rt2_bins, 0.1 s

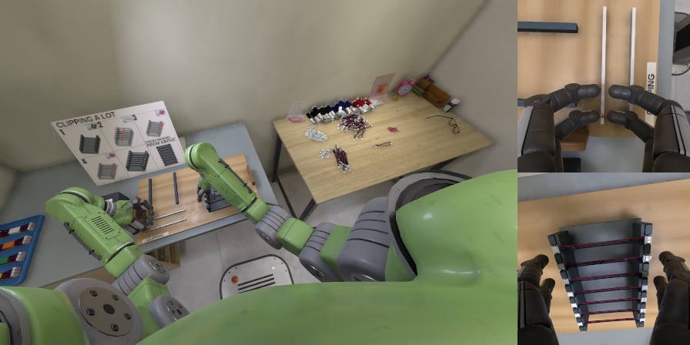R 454 71 58, 0 0 -100, 2 100 0, 126, tips 18 -78 144, 18 79 144, -18 79 144, -18 -78 144. L 419 356 34, 2 -38 -93, -100 -7 0, 9, tips 18 13 131, 18 -12 130, -18 -12 131, -18 12 131. Base. Camera 100 -16 730, 51 -14 -85, -25 -97 0

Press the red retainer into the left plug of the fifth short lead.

0 128 128 128 128 128 128 0 128 128 128 128 128 128 128 128 128 128 128 128 127 129 128 128 128 128 238 128 128 128 128 128 128 128 128 128 128 128 128 128 128 128
